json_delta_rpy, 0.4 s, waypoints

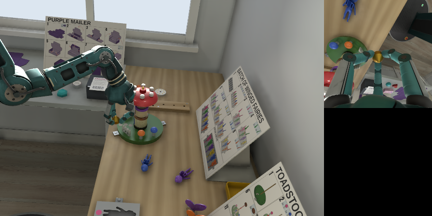R 444 101 153, -10 4 -99, -94 33 11, 21, tips 0 -19 152, 16 9 152, -16 9 151. Base. Camera 328 -697 785, 27 77 -58, 96 -27 10

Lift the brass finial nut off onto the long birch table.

{"arm": {"position": {"x": 0.5, "y": 0.5, "z": -82.1}, "rotation": {"roll": 0.0, "pitch": 0.0, "yaw": -0.4}, "grip": 0.04, "thumb": {"thumb_x": 0.0, "thumb_y": 24.2, "thumb_z": -13.4}, "index": {"index_x": -33.0, "index_y": -18.0, "index_z": -25.0}, "middle": {"middle_x": 30.4, "middle_y": -15.4, "middle_z": -21.4}}, "base": {"forward": 0.1, "left": 0.0, "turn_left": 0.0}}
